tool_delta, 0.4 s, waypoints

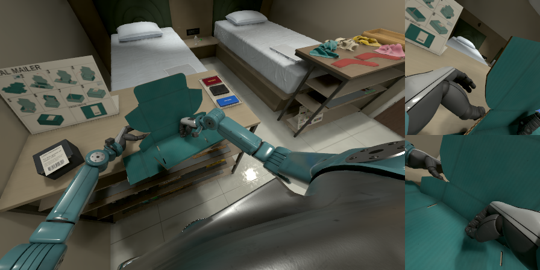R -96 546 405, -33 94 -13, -65 -12 75, 0, tips 14 48 122, 21 51 126, 4 45 120. L -274 502 400, 80 33 50, 55 -9 -83, 49, tips 14 -15 124, 21 -79 125, 4 -79 125. Base. Head -27 53. Camera 562, 0 80 60, 100 0 0

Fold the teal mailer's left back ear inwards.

R499495515502501500500t505525487i498479490m501497500 L507502525489503494501t501501500m500500500 B500500500
